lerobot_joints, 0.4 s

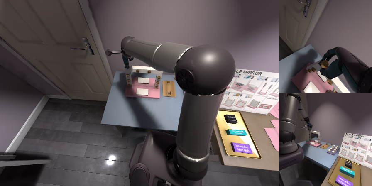R joints -43 29 9 83 -23 36 30, 465 449 260, -2 -1 -100, 83 56 -2, 30, tips 15 25 124, 25 69 125, 7 70 125, -10 41 56, -22 41 52. Torso joints 634. Base. Camera 6 181 745, 49 19 -85, 36 -93 0
{"j1.pos": -42.9, "j2.pos": 28.8, "j3.pos": 9.2, "j4.pos": 82.6, "j5.pos": -23.4, "j6.pos": 36.1, "j7.pos": 30.4, "grip.pos": 31, "thumb_x.pos": 14.9, "thumb_y.pos": 24.5, "thumb_z.pos": 123.6, "index_x.pos": 24.7, "index_y.pos": 69.1, "index_z.pos": 125.2, "middle_x.pos": 6.6, "middle_y.pos": 69.9, "middle_z.pos": 124.9, "ring_x.pos": -10.1, "ring_y.pos": 41.3, "ring_z.pos": 56.4, "little_x.pos": -22.1, "little_y.pos": 40.7, "little_z.pos": 51.7, "t1.pos": 633.9, "forward.pos": 0.0, "left.pos": 0.0, "turn_left.pos": 0.0}

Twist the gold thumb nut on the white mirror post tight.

{"j1.pos": -12.1, "j2.pos": 41.6, "j3.pos": 46.1, "j4.pos": 73.3, "j5.pos": -6.1, "j6.pos": 46.3, "j7.pos": -39.9, "grip.pos": 34, "thumb_x.pos": 14.8, "thumb_y.pos": 23.5, "thumb_z.pos": 124.6, "index_x.pos": 23.7, "index_y.pos": 71.1, "index_z.pos": 125.2, "middle_x.pos": 6.6, "middle_y.pos": 70.9, "middle_z.pos": 124.9, "ring_x.pos": -10.0, "ring_y.pos": 40.2, "ring_z.pos": 64.0, "little_x.pos": -21.1, "little_y.pos": 39.7, "little_z.pos": 56.7, "t1.pos": 633.8, "forward.pos": 0.0, "left.pos": 0.1, "turn_left.pos": 0.0}
